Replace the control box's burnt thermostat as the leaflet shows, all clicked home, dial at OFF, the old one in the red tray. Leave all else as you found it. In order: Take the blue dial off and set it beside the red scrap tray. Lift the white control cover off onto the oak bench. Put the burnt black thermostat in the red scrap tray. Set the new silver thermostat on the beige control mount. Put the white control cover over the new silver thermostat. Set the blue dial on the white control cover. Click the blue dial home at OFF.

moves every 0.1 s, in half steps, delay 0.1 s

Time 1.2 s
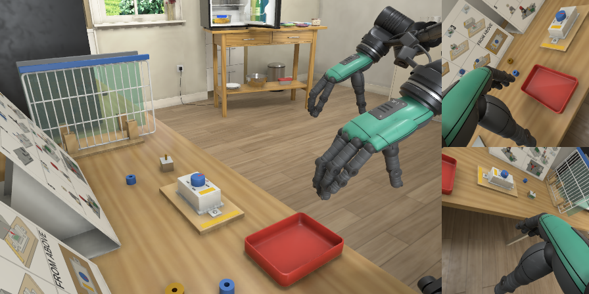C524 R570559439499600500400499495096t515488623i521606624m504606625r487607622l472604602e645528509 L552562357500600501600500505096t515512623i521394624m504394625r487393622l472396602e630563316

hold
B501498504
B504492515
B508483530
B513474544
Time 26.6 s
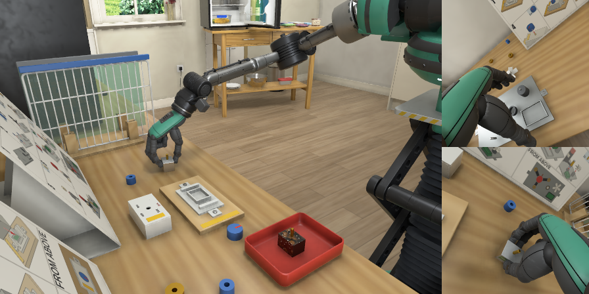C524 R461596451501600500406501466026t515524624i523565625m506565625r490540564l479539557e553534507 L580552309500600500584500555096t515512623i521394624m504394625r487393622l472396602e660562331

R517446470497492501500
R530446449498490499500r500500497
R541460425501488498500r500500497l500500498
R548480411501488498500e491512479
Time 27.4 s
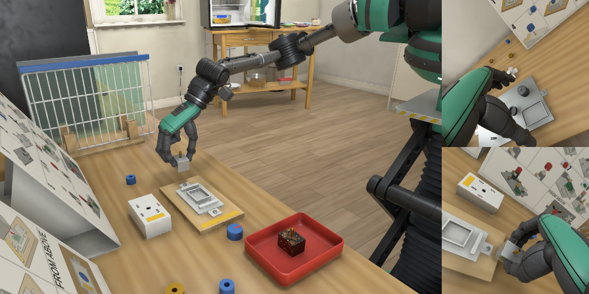C524 R475584426500600500411500454025t515525624i524565626m506565625r491540558l479540553e551535504 L580552309500600500584500555096t515512623i521394624m504394625r487393622l472396602e660562331

R546504417500488500500r499501499l500501499
R537508435500490500500
R524514460
R511514483498498499500r500502499l500501500
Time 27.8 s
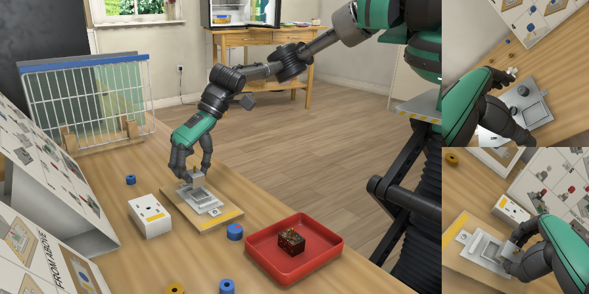C524 R484585409500600500416500446025t515525624i524565626m506565625r490541557l478541551e550542496 L580552309500600500584500555096t515512623i521394624m504394625r487393622l472396602e660562331

R504508495
hold
hold
hold
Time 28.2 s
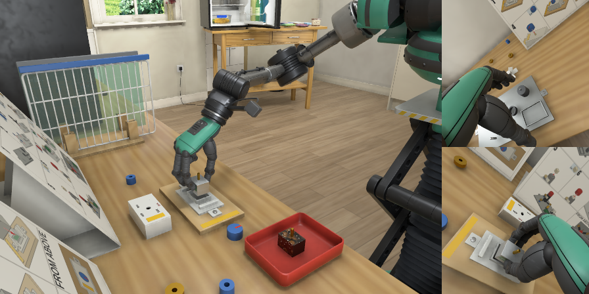C524 R486588407500600499416500446025t515525624i524565626m506565625r490543556l478542551e550543494 L580552309499600500584500555096t515512623i521394624m504394625r487393622l472396602e660562331

R498504499500496500500
R498510499500492500500
R498514499
R500514500
R501514498
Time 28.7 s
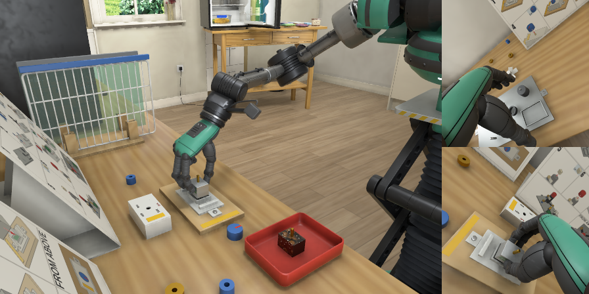C524 R485589407500600500418500443025t515525624i524565626m506565625r490543556l478542551e550543494 L580552309500600500584500555096t515512623i521394624m504394625r487393622l472396602e660562331

R502514501
hold
R500502500
hold
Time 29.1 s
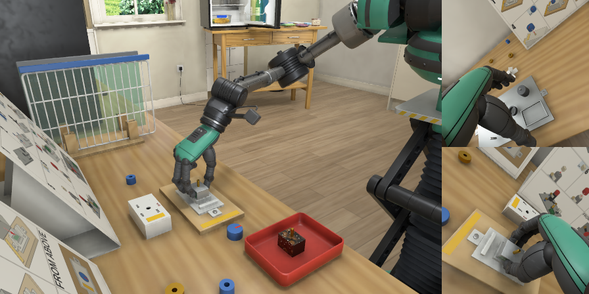C524 R485592407500600499418500443025t515525624i524565626m506565625r490543556l478542551e551544494 L580552309499600500584500555096t515512623i521394624m504394625r487393622l472396602e660562331

hold
R500502500t501513497i499493498m500494498
R500504500t500504499i500498499m500498499
Rt500499500i500501500m500501500
Rt500499500i500502500
Rt500498500i500502500m500502500
R500498500t500498500i500503500m500503500
R500484500t500495500i500507500m500508500r500499501l500499501
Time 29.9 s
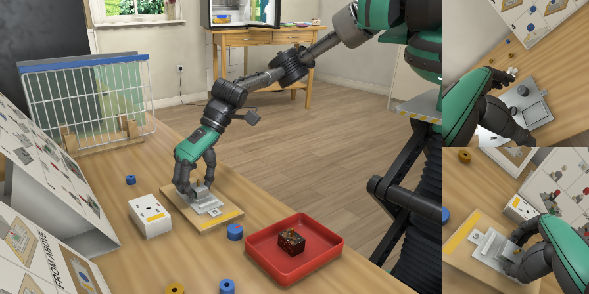C524 R485592407501600500418500443029t515522624i524567625m506566625r490543556l478542551e551544494 L580552309500600500584500555096t515512623i521394624m504394625r487393622l472396602e660562331

R496466499t500490500i500512500m500512500r500497503l500500503
R476452495t500486500i500516500m500516500r500498506l500499504
R450448490502502501500t500483500i500517500m500517500r500499504l501497504
R423470478502504501500t500482500i500518500m500518500r500500503l501498505
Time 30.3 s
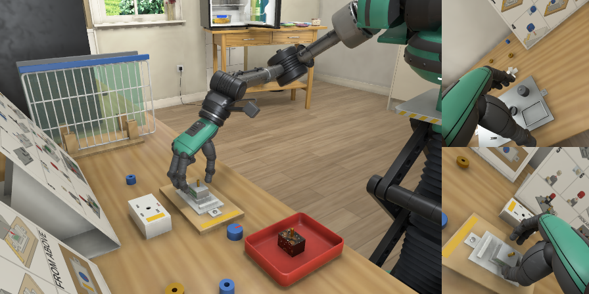C524 R484587406500600499418500443050t515513624i524578626m506578625r490540559l478541554e549543493 L580552309499600500584500555096t515512623i521394624m504394625r487393622l472396602e660562331

R409498464t500482499i500518500m500518500r500500502
R417516448500502500500t500487499i500514499m500514500r500500502
R434518437t500494499i500507499r500500502l500500502
R459514444499502502500r500500502
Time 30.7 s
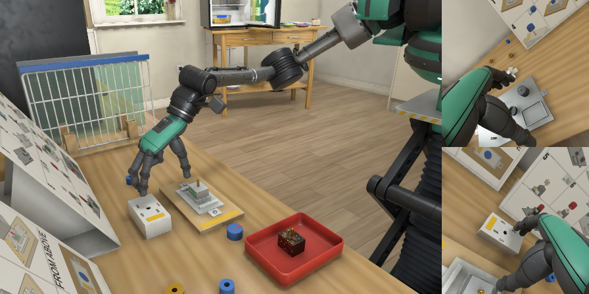C524 R467584400501600500417501444094t515492624i524602626m506600625r490540563l479539558e542542478 L580552309500600500584500555096t515512623i521394624m504394625r487393622l472396602e660562331

R476508461r500500502
R490504481r500500502
hold
hold
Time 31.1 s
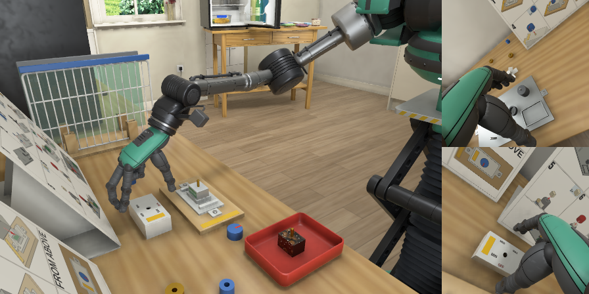C524 R461586391501600500417501445096t515491623i524599626m506603625r490540565l478539560e540541466 L580552309500600500584500555096t515512623i521394624m504394625r487393622l472396602e660562331

hold
R499518502t500509501i500499499m500494500
R501538503t500515501i500494499m500489500
R504548501t500515501i500494499m500488500
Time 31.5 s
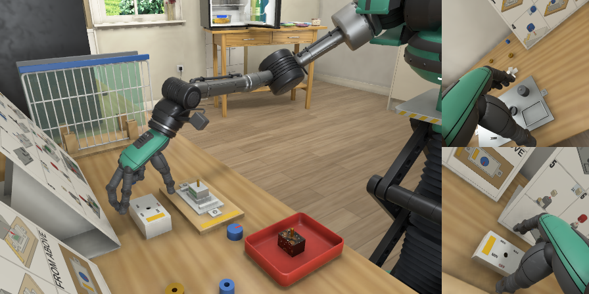C524 R461588391500600500416500445089t515495624i523597627m506600625r490540566l478539560e540542466 L580552309499600500584500555096t515512623i521394624m504394625r487393622l472396602e660562331

R502544501t500512500m500488500
R500528500t500512500i500494499m500488500
Rt500513500i500490500m500488500
Rt500512500i500489500m500488500
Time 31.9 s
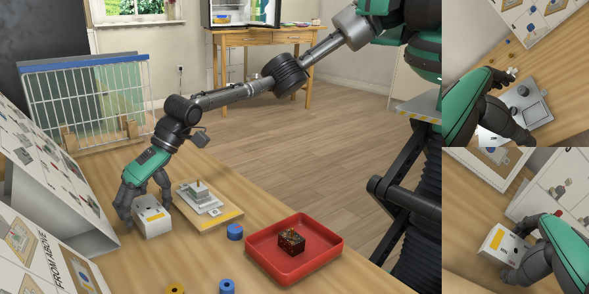C524 R461596391500600500417500445061t515511624i523590626m506584625r490540566l478539560e542544464 L580552309500600500584500555096t515512623i521394624m504394625r487393622l472396602e660562331

Rt500510500i500489500m500488500
Rt500496500i500489500m500500499
Rt500501499i500500499m500498499
Rt501510498i500500499m500496498r500500499l501500498
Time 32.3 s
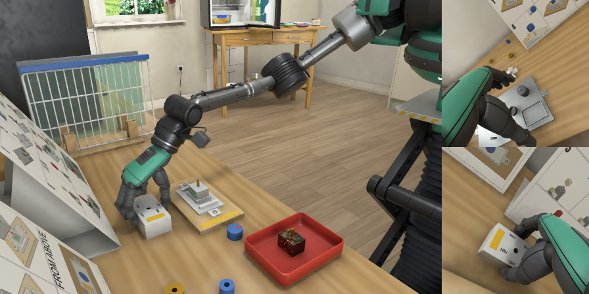C524 R461596391500600500417500445052t515512625i524578626m506579626r490540566l478539560e542544464 L580552309499600500584500555096t515512623i521394624m504394625r487393622l472396602e660562331

Rt502520497i500499499m500492498r500500497
R502492501t501519497i499494500l501500497
R502480501t501518497i499492500m500489498r500500497
R511464506r500500497l501500497
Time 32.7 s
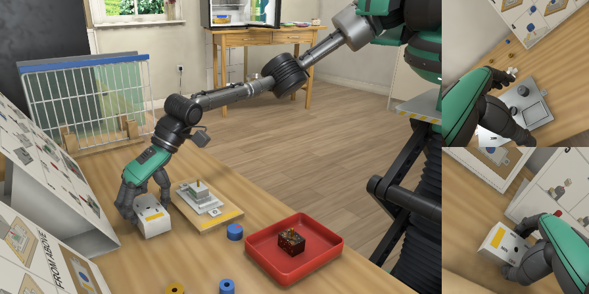C524 R461595391500600500417500445050t516516624i524581625m507580625r490540563l479539557e542544465 L580552309500600500584500555096t515512623i521394624m504394625r487393622l472396602e660562331

R524448515r500500497
R543440529r500500497l500500498e503494565
R559440541t500517497r500500497l500500498e509492580
R574450549e517492587
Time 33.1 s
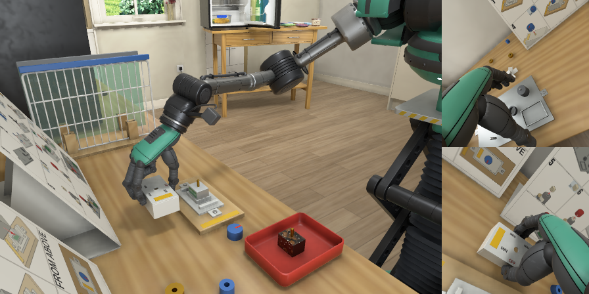C524 R467585395500600500416500445049t516516624i523580626m507580625r490540560l479539554e542543472 L580552309500600500584500555096t515512623i521394624m504394625r487393622l472396602e660562331

R581458551r500501498l500501498e523490587
R574486547e525490577
R557522536
R535544521r499501499l500501499
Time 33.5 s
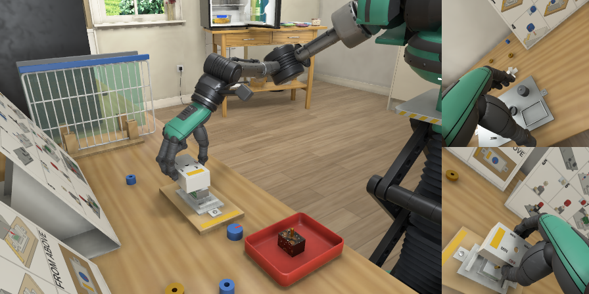C524 R482579405499600500416499445049t515516624i523580626m507580625r491541558l479540552e546541490 L580552309499600500584500555096t515512623i521394624m504394625r487393622l472396602e660562331

R515542510
R504526501
Rr500501499l500501499
R500502500
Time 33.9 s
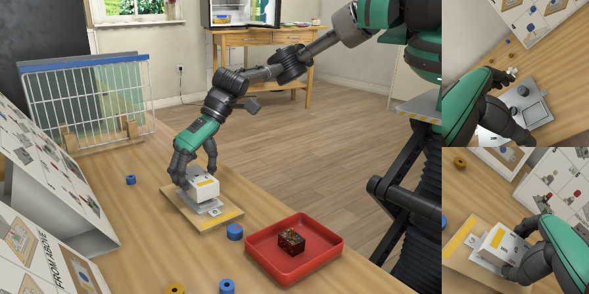C524 R485587407500600500416500445049t515516624i523580626m507580625r490541557l478541552e549542494 L580552309500600500584500555096t515512623i521394624m504394625r487393622l472396602e660562331

hold
hold
R501506503500498500500
R502512505500496500500
R503516503
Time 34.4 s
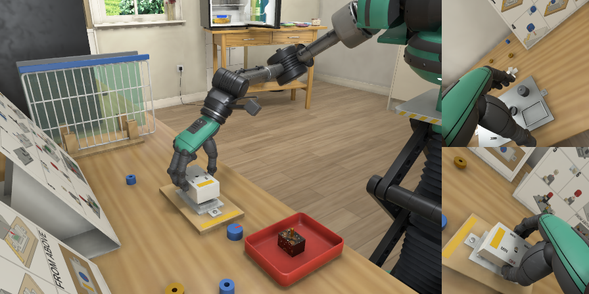C524 R485587407500600500417500445049t515516624i523580626m507580625r490542556l478542551e550543494 L580552309499600500584500555096t515512623i521394624m504394625r487393622l472396602e660562331

R504516501
R502516501
R500514500
hold
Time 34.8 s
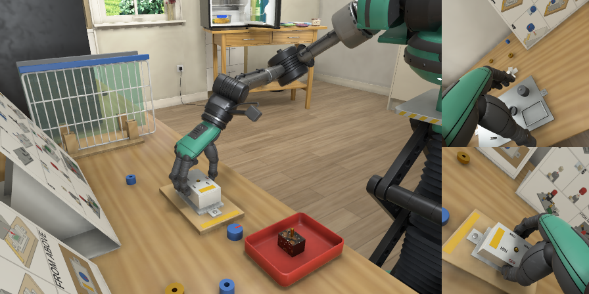C524 R486591408500600500417500444049t515516624i523580626m507580625r490542556l478542551e550543495 L580552309499600500584500555096t515512623i521394624m504394625r487393622l472396602e660562331

hold
hold
R500506500t501522496i500490499m499486497r500501500
R500514500t503538489i499482497m499479494r500501501l501500501
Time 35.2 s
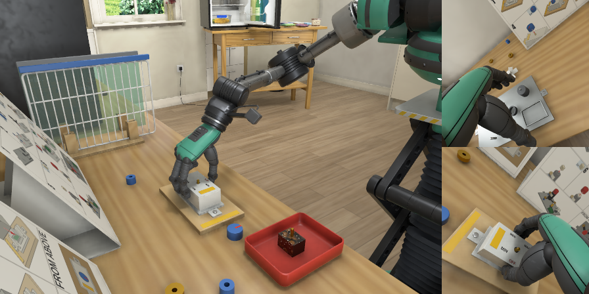C524 R486592408500600500417500444049t515516624i523580626m507579625r490542556l478542551e551544495 L580552309499600500584500555096t515512623i521394624m504394625r487393622l472396602e660562331

R502520501t505549480i498475494m499473490
R502526501t505550479r500501500
R502532501t505551479i498475494m499472490l500500499
R502534501i498474494m499473491
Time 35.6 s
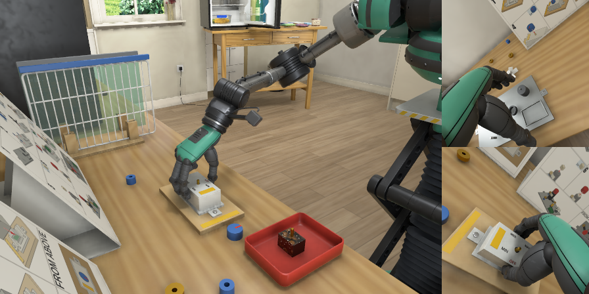C524 R486592407499600499417499444048t515516624i524578625m507578625r490543557l479542552e551544494 L581552309499600500584501555096t515512623i521394624m504394625r487393622l472396602e660562331

hold
R501534503
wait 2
R502524501
R502514501
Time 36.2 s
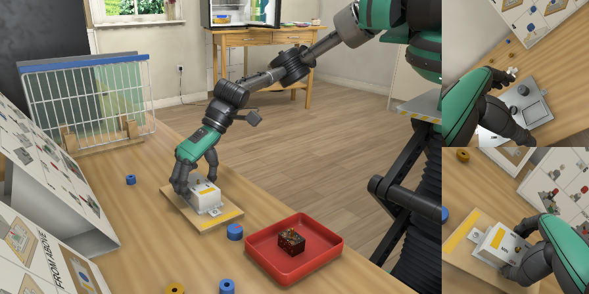C524 R486593407499600499417499444047t515516624i524578625m507578625r490543556l478542551e551544494 L581552309499600500584501555096t515512623i521394624m504394625r487393622l472396602e660562331

R502504501
R502496501
R502496501
hold
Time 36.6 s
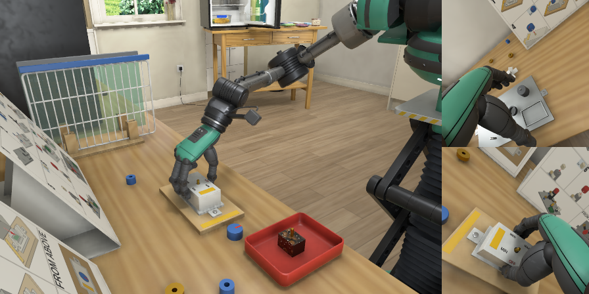C524 R486592408501600500417500444048t515516624i524578625m507578625r490543556l478542551e551544495 L580552309500600500583500555096t515512623i521394624m504394625r487393622l472396602e660562331

hold
Rt502528493i499487498m499486496
Rt500499500i500499500m500499500
R502498501t500499500i500501500m500501500
Rt500498500i500501500m500501500
Rt500499500i500501500m500501500
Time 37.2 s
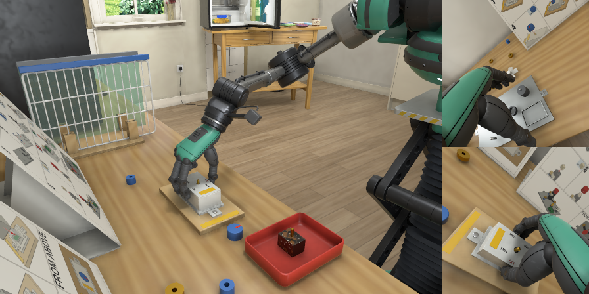C524 R486592408500600500417500444052t515514624i524581625m507580625r490543556l478542551e551544495 L580552309500600500584500555096t515512623i521394624m504394625r487393622l472396602e660562331

R502498501t500498500i500502500m500502500
R500484500t500492500i500508500m500508500r500498503l500499503
R505470493t500488500i499515500m500515500r500499504
R520464469500502500500i499513500m499513500r500498506l501498506
R539472442t500495500i500505500m499505500r500499503l500499504
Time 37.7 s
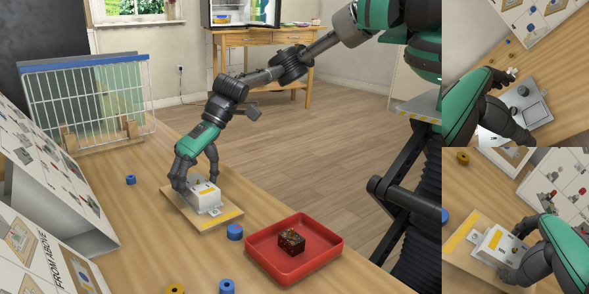C524 R486589407500600500417500444067t515507624i524589626m507588626r490542559l478541553e550543495 L580552309500600500584500555096t515512623i521394624m504394625r487393622l472396602e660562331

R551492419500504500500i500497500m499498500r500500502l500500503
R557512410m500496500r500500502l500500502
R559522411500504500500i500497500
R553522420
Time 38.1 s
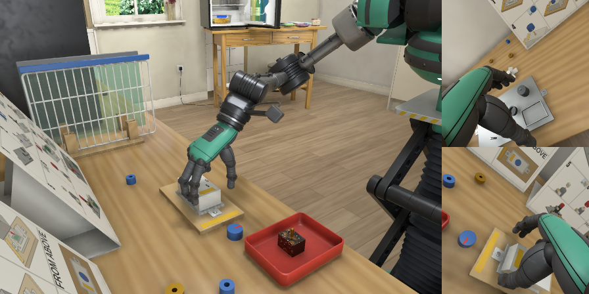C524 R496587392500600500416500446076t515502624i524593626m506593626r490541562l478540557e550549485 L580552309500600500584500555096t515512623i521394624m504394625r487393622l472396602e660562331

R539516440500502500500r500500502l500500501
R527510461e501508468
R513504481
Rr500499501
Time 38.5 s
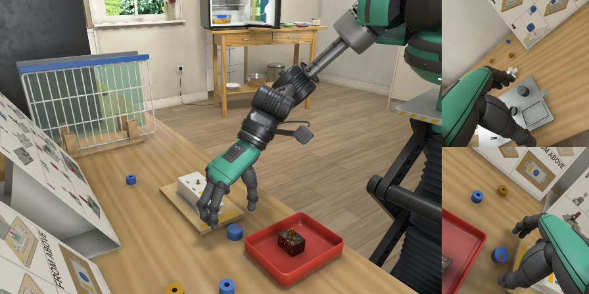C524 R504590379500600500415500447075t515502624i524592626m506592625r490541565l478540559e551553474 L580552309499600500584500555096t515512623i521394624m504394625r487393622l472396602e660562331

Rl501499501
hold
R500502500t500502500i500498500m500497500
R501514503t500508500i500493500m500492500
R501528503500502500500t500512500i500489500m500488500
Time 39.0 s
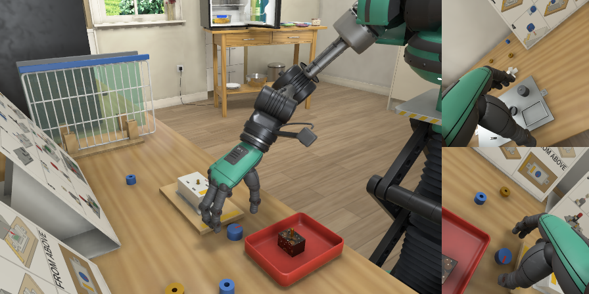C524 R505591378500600500415500447074t515502624i524591626m506591625r490540566l479539560e551553473 L580552309500600500584500555096t515512623i521394624m504394625r487393622l472396602e660562331

R500538504t500511500i500489500m500488500
R501536503t500511500i500489500m500488500
R502524501t500510500i500488500m500488500
Rt500509500i500487500m500488500
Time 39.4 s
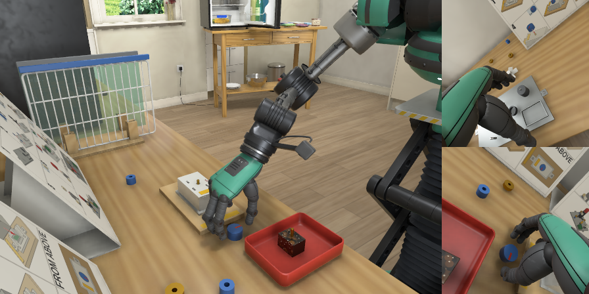C524 R505597379500600500415501448049t515515625i524579626m506577626r490540566l479539560e553555474 L580552309500600500584500555096t515512623i521394624m504394625r487393622l472396602e660562331

Rt500509500i500487500m500487500
Rt500510500i500489500m500494500
hold
Rt500503499i499498499m500497498
